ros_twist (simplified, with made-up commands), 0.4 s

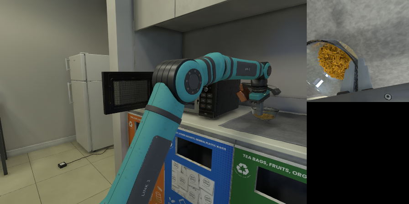R 796 -502 978, 21 -16 -96, -76 60 -27, 3. Base. Camera -183 -248 1187, 93 32 -17, 32 -95 -1

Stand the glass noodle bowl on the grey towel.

twist: {linear: {x: 0.087, y: -0.112, z: -0.051}, angular: {x: -0.01, y: 0.01, z: -0.03}}
gripper: {position: 0.000}
cmd_vel: {linear: {x: 0.000, y: 0.000}, angular: {z: 0.000}}
